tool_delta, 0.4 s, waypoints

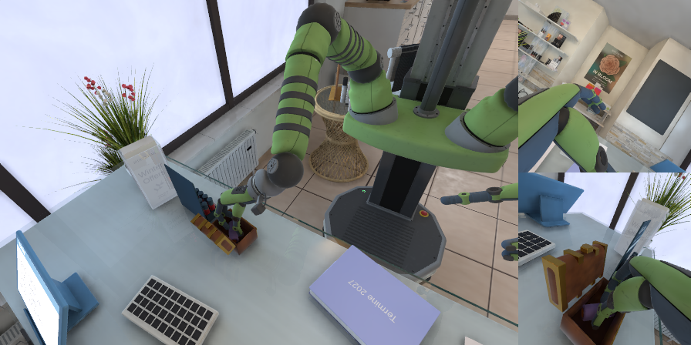R -121 590 415, -17 98 -12, -91 -11 40, 10, tips 16 23 147, 16 62 143, 6 35 78. L 311 372 253, -96 24 -11, -1 36 93, 118, tips 15 27 141, 23 -110 144, 6 -110 144. Camera 1554, -6 68 73, 100 9 0

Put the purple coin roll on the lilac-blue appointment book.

R499499505507507487490t500502500i500498500m501500495 L500500500
